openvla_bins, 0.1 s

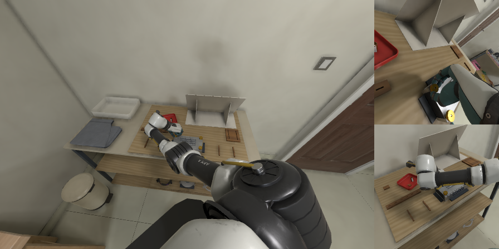R -79 73 882, 0 70 71, 93 -27 26, 16, tips 14 31 124, 24 63 125, 6 62 124, -10 43 56, -22 42 51. Base. Head -39 45. Camera 760, 0 -70 -71

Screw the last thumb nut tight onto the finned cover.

128 128 128 128 109 109 50 128 125 128 128 130 128 128 130 128 128 128 128 128 128 128 128 128 128 128 128
